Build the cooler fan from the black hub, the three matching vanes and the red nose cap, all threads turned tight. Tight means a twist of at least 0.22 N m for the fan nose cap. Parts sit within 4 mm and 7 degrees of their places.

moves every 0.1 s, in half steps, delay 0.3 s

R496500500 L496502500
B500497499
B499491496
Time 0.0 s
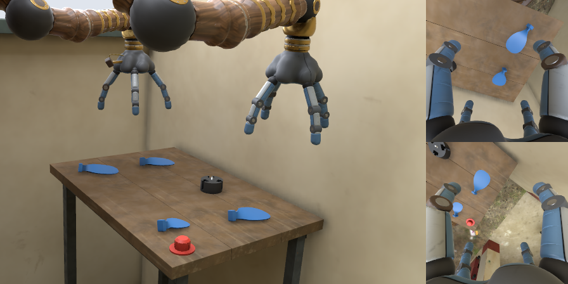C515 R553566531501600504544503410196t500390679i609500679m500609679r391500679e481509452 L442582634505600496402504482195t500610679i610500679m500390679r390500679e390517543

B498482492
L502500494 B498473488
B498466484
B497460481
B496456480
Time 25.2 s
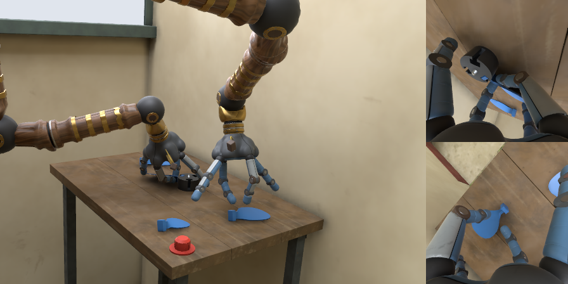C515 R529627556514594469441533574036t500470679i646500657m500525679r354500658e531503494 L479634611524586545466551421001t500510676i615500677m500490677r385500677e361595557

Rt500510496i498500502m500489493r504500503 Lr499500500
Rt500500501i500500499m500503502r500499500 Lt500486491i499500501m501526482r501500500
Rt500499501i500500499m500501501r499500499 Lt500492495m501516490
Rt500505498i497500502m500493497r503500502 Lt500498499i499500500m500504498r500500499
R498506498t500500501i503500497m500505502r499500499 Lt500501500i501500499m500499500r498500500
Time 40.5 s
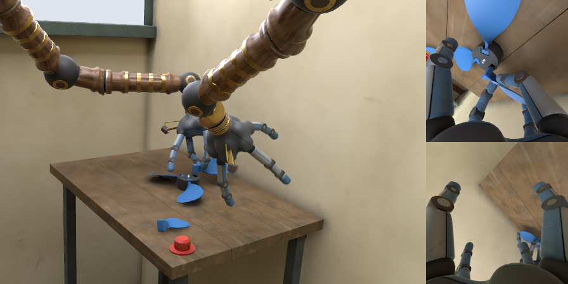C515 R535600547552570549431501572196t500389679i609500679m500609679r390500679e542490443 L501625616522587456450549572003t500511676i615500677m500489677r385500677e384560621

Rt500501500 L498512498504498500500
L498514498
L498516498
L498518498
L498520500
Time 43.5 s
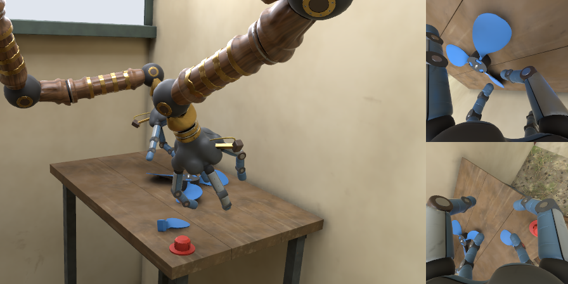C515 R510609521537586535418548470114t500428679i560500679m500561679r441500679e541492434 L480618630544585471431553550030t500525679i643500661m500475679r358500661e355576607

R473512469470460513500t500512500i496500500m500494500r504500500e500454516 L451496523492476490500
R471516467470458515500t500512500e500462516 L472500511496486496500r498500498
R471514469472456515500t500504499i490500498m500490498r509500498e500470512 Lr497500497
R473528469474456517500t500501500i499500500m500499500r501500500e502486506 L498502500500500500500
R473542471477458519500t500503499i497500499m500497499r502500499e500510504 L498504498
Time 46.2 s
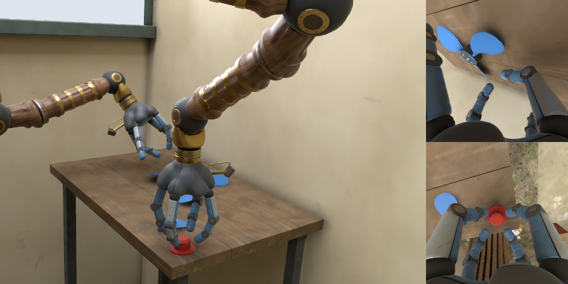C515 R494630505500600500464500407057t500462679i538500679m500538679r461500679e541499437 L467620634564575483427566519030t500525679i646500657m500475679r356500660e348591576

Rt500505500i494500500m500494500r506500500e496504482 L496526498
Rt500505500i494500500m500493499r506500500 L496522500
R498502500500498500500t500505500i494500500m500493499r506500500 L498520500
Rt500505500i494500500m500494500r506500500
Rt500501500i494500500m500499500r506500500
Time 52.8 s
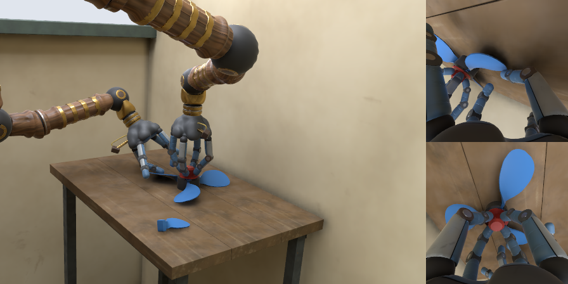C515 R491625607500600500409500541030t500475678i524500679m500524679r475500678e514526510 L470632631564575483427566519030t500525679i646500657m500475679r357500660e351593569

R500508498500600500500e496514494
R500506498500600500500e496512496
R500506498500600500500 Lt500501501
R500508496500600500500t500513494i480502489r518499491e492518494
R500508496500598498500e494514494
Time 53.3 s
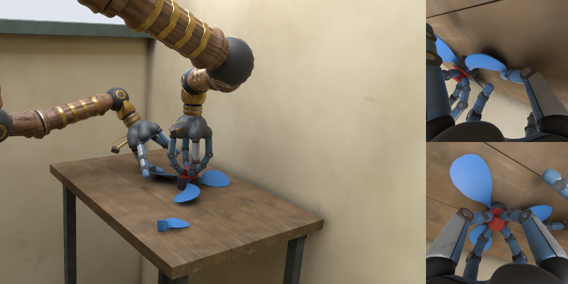C515 R491625607500600500470500595029t500475678i524500679m500523678r475500678e512531508 L470633631564575483427566519030t500525679i646500657m500475679r357500660e351593569

R500506496500598498500e492518494 Lt500501500
R500506496500600500500
R500508496500600500500e490520494
R500506496500600500500e490518496
R500506496500600498500
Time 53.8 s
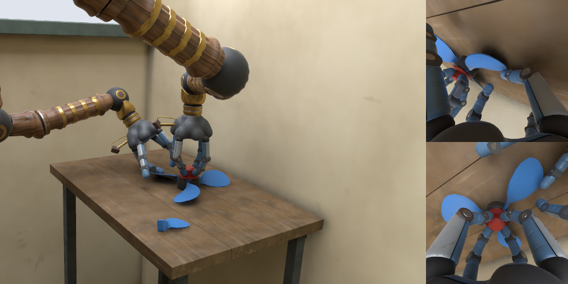C515 R491625607500600500565500576030t500475678i524500679m500524679r475500679e510538506 L470633631564575483427566519030t500525679i646500657m500475679r357500660e351593569

R500508496500600498500e486522494
R500508496500598500500e488520496
R500506496500590500500e488518496
R500506496500576498500
R500508496500544498500
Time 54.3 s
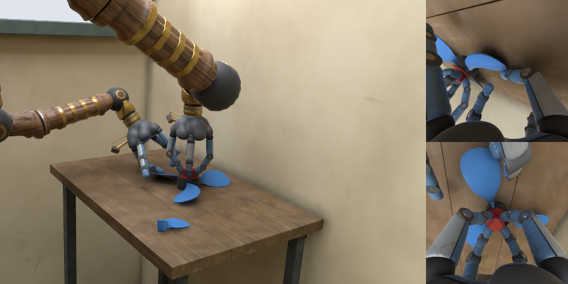C515 R491625607500600500600500492029t500475679i524500679m500524679r475500679e506545504 L470633631564575483427566519031t500525679i646500657m500475679r357500660e351593569

hold
R500506496500502500500
Lt500501501
Rt500509496i486501493m500487494r513500494
Rt500503499i496500498m500496498r504500498
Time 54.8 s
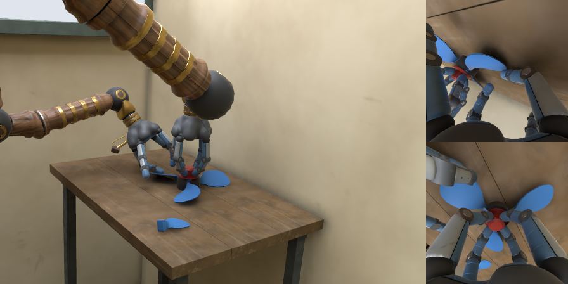C515 R491625607500600500582500442029t500475679i524500679m499524678r475500679e503549503 L470632631564575483427566519031t500525679i646500657m500475679r357500660e351593569

R500504496500498500500t500499500i501500500m500501500r499500500
R500502496500496500500t500499500i501500500m500501500r499500500
R500502496500492500500t500498500i501500500m500502500r498500500
R498502498500478500500t500498500i502500500m500502500r498500500
R498500498500458498500t500494500i507500500m500507500r494500500e514476508 Lt500502500
R498500498500432500500i508500499r495500500
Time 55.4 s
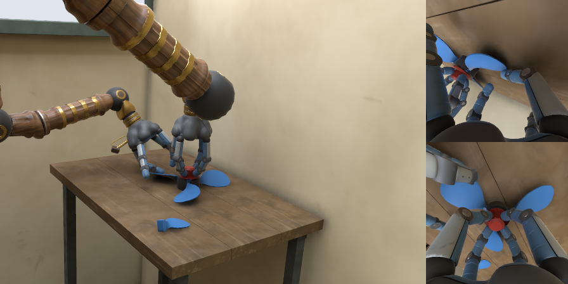C515 R491625607500600500583500444034t500472679i526500679m499525679r473500679e503550503 L470633631564575483427566519031t500525679i646500657m500475679r357500660e351593569

R498500498500412500500t500497500i505500500e522466509
R498500496500404500500i502500500 Lt500499500
R500500496500402500500e520464509
R502500498500402500500
R500500498500402502500e518464510
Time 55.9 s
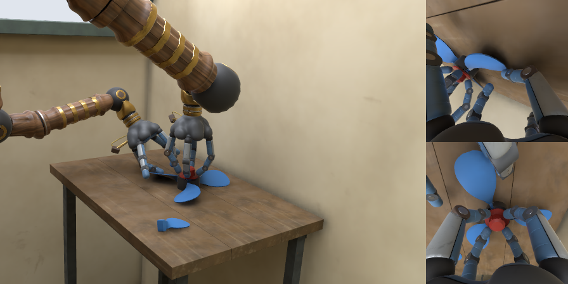C515 R491625607501600500600499499046t500467679i533500679m499532679r467500679e506545504 L470633631564575483427566519032t500527679i646500657m500475679r357500660e351593569

R500502498500402502500
R500502498500402500500e516466510
R500500496500402500500
R500498498500402500500
R500500498500404500500e512466512
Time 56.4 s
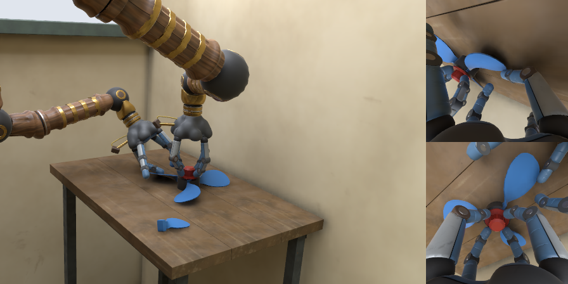C515 R491625607500600500560500580046t500467679i533500679m499532679r467500679e510538506 L470633631564575483427566519031t500525679i646500657m500475679r357500660e351593569

R498502498500402500500
R500500498500402500500
R500500498500402500500e508472510
R502500498500402500500
R500502496500402500500e508470512
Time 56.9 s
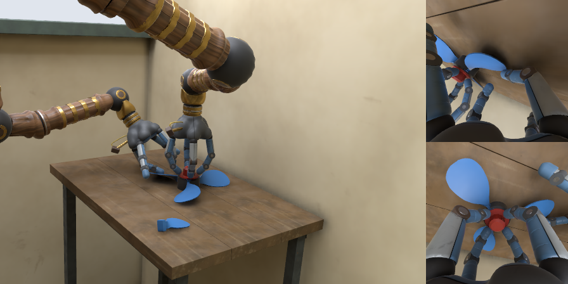C515 R491625607500600500481500598046t500467679i533500679m499532679r467500679e513531508 L470633631564575483427566519031t500525679i646500657m500475679r357500660e351593569

R498500498500404500500e510456516
R498500498500404500500
R500500498500406500500e506470512
R500502496500406500500
R500498498500406500500e506474506
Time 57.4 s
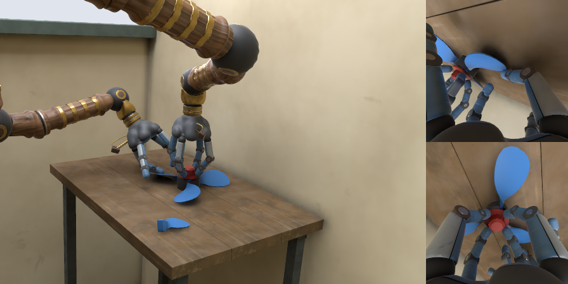C515 R491625607500600500406500535046t500467679i533500679m499532679r467500679e514525510 L470633631564575483427566519031t500525679i646500657m500475679r357500660e351593569

R500500496500406500500
R500500498500406500500e504478508
R500502498500406500500
R500500498500406500500e504478506
R500500496500406500500
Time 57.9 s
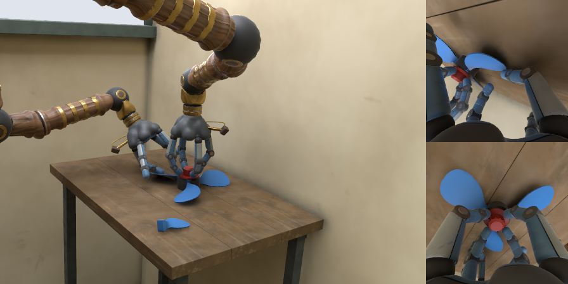C515 R491625607500600500414500448046t500467679i533500679m499532679r467500679e515520512 L470633631564575483427566519031t500525679i646500657m500475679r357500660e351593569

R500500498500406500500e504466508
R500502498500408500500
R500500498500424500500e502476508
R498502496500458502500
hold
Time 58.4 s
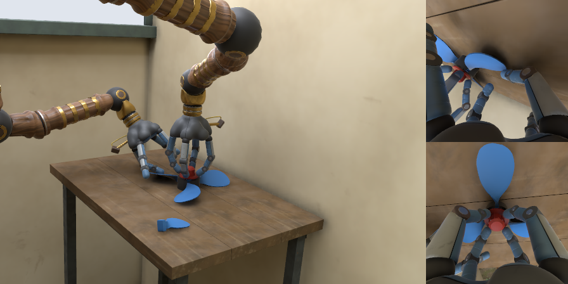C515 R491625607501600500487500401046t500467679i533500679m499532679r467500679e515516514 L470632631564575483427566519031t500525679i646500657m500475679r357500660e351593569

hold
hold
R500500500t500505500i495500500m501495500r505500500
R502500500500502500500t500506500
Rt500506500i495500500m500495500r505500500
R500500498500502500500t500506500i494500500m500495500r506500500
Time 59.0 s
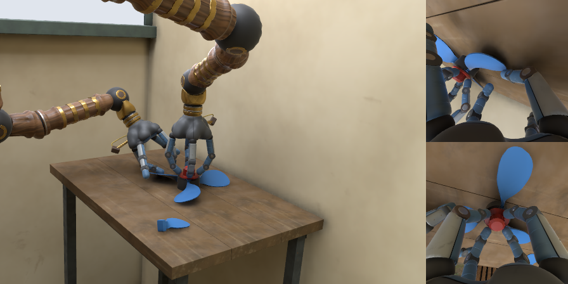C515 R491625607500600500514500401046t500467679i533500679m499532679r467500679e515514515 L470633631564575483427566519031t500525679i646500657m500475679r357500660e351593569

R500500498502504500500t500506500i495500500m500495500r505500500
R500502498502512498500t500501500i494500500m500498500r506500500
R500504496500532498500t500504498i496500498m500495498r505500498
R500504496500556500500t500509495i489500494m499488494r512500494
R498504498500578500500t500514493i483501490m499482490r518500490e499544480
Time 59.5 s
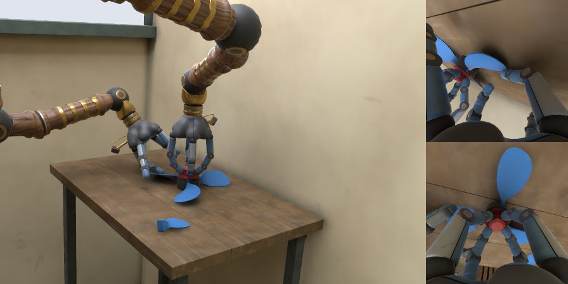C515 R491625607500600500512500401033t500475680i526500679m500527680r473500680e515514515 L470633631564575483427566519031t500525679i646500657m500475679r357500660e351593569

R498504498500592500500t500515492i480501489m499480489r520499489e491580466
R500502496500598500500t500514493
R500502496500598500500
R500502498500598500500
R498502498500598500500i481501490m498480490
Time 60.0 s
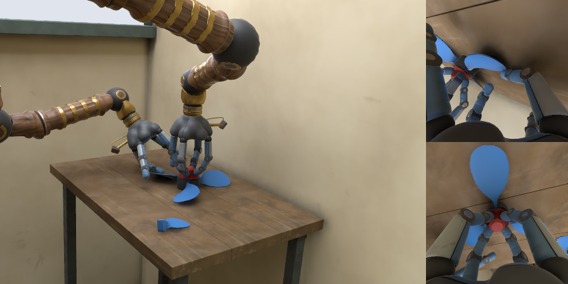C515 R491625607500600500456500410030t500476679i525500679m501525679r475500679e514524511 L470633631564575483427566519031t500525679i646500657m500475679r357500660e351593569

R498502498500598498500
R500502498500598498500
R500502498500598500500e494514496
R500502498500598500500
R500502498500598500500
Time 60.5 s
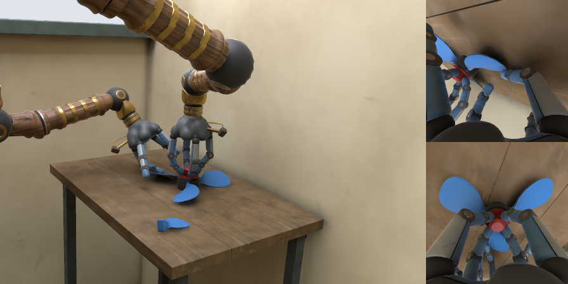C515 R491626607500600500402500482030t500476679i524500679m501525679r475500679e512533508 L470633631564575483427566519031t500525679i646500657m500475679r357500660e351593569

R500502498500598500500e492516496
R500502498500598500500
R500502498500598500500
R498502498500598500500e488518498
R500502498500598498500
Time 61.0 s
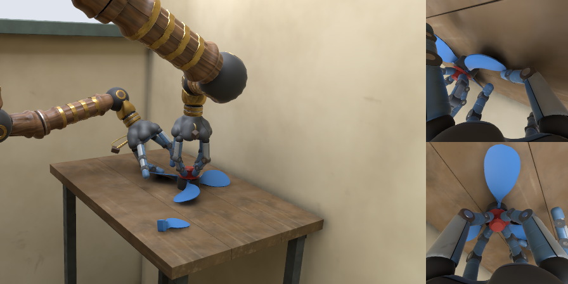C515 R491626607500600500427500568030t500476679i524500679m501525679r475500679e509540506 L470633631564575483427566519031t500525679i646500657m500475679r357500660e351593569

R500502498500598498500 Lt500500499
R500502498500600500500e486518498
R498502498500602500500
R498502498500602500500 Lt500500501
R500502498500602500500e482518500
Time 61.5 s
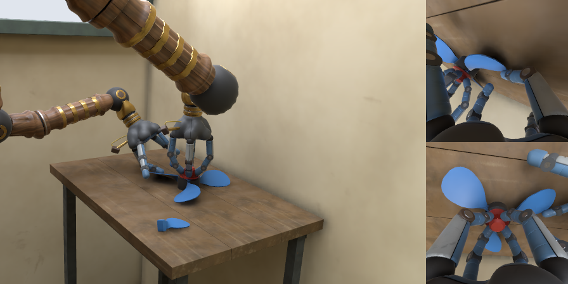C515 R491626607500600500511500599030t500476679i524500679m501525679r475500679e504547504 L470633631564575483427566519031t500525679i646500657m500475679r357500660e351593569

R500502496500602498500
R500502496500602498500
R498502498502602500500e480518501
R498502498502602500500 Lt500501500
R500502498500602500500e482512504
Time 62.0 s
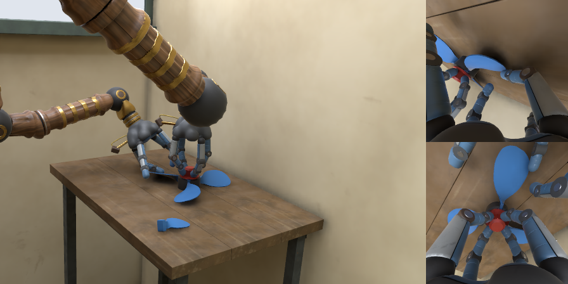C515 R491626607500600500588500547030t500476679i524500679m500525679r475500679e498554503 L470633631564575483427566519030t500525679i646500657m500475679r357500660e351593569

R500502498500594500500i481501490r519498489e490504506
R498502498500578498500
R498502498500546498500
hold
hold
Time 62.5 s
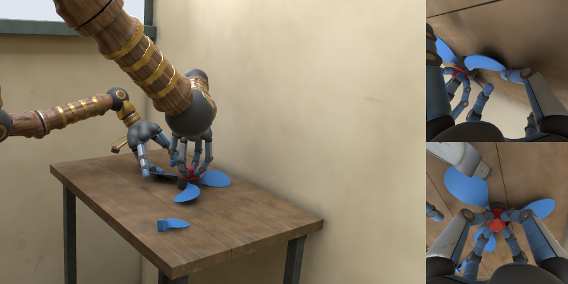C515 R491626607500600500590500456030t500476679i524500679m500525679r475500679e492560502 L470633631564575483427566519031t500525679i646500657m500475679r357500660e351593569

hold
Rt500507497i490501496m499490496r510499496
R500500498500498500500t500501500i499500500m500499500r501500500
R500500496500496500500t500499500i501500500m500501500r499500500
R500500496500492500500t500498499i501500499m500501499r499500499
R500500498500478500500t500498499i502500499m500502499r498500499
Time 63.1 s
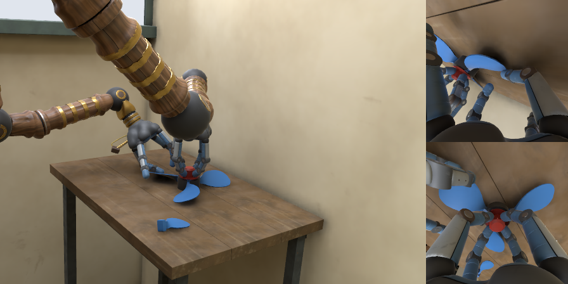C515 R491626607500600500579500439030t500476679i524500679m500526679r475500679e491561503 L470633631564575483427566519031t500525679i646500657m500475679r357500660e351593569

R500500498500460500500t500498500i502500500m500502500r498500500
R500500498500434502500t500494500i507500500m500507500r493500500e528474503
R500500498500410502500i506500500m500505500r495500500
R502500498500398500500m500503500
R500500498500396500500e532466505
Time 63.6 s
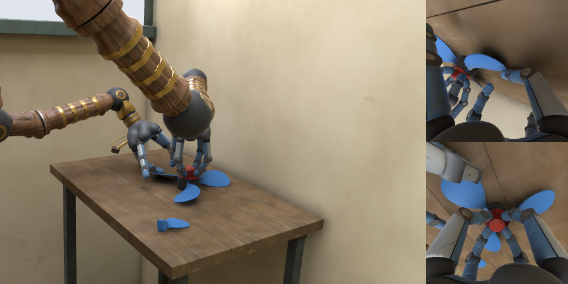C515 R491626607501600500589499454036t500473679i527501678m500529679r472500679e492560503 L470633631564575483427566519031t500525679i646500657m500475679r357500660e351593569

R500500498500396502500
R500500496500398502500e530464507
R500500498500398502500
R500500498500400500500e526464509
R500502498500402500500
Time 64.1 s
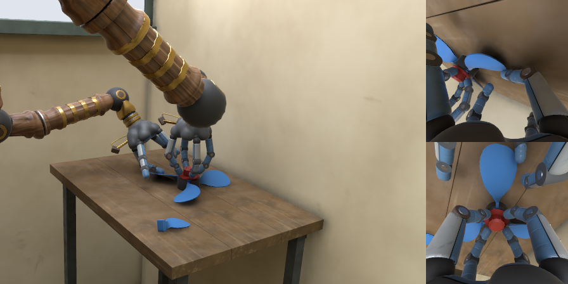C515 R491626607500600500590500544046t500468679i533501679m500533679r467500679e499553503 L470633631564575483427566519031t500525679i646500657m500475679r357500660e351593569

R500500498500402502500e524464509
R500500498500402502500
R500500498500402500500
R498500498500400500500e520464511
R500500498500400500500
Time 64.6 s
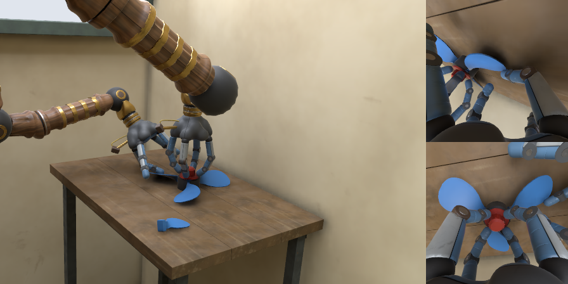C515 R491626607500600500517500599046t500468679i533501679m500533679r467500679e505546504 L470633631564575483427566519031t500525679i646500657m500475679r357500660e351593569

R502500496500402500500
R500500496500402502500e516464508
R500500498500402502500
R500500498500402500500e518454514
R500502498500402500500
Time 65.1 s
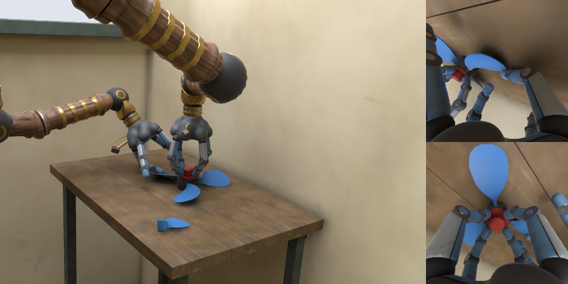C515 R491626607500600500430500571046t500468679i533501679m500533679r467500679e509539506 L470633631564575483427566519031t500525679i646500657m500475679r357500660e351593569

R500500498500402500500e514462512
R498500496500404500500
R500498498502406500500
R500500498500406500500e508470508
R500500498500406500500
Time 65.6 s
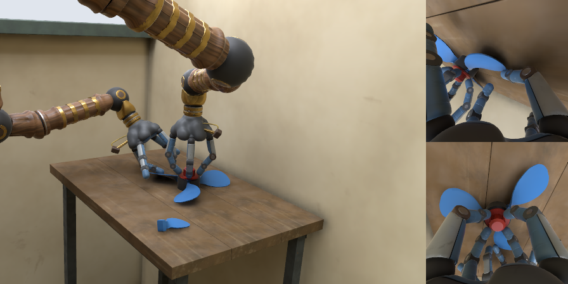C515 R491626607500600499401500486046t500468679i533501679m500533679r467500679e513530509 L470633631564575483427566519031t500525679i646500657m500475679r357500660e351593569

R500500498500406500500e508464512
R498502498500404502500e511434522
R500500498500406500500e509424528
R502500498500408500500e505440522
R500500496500432502500
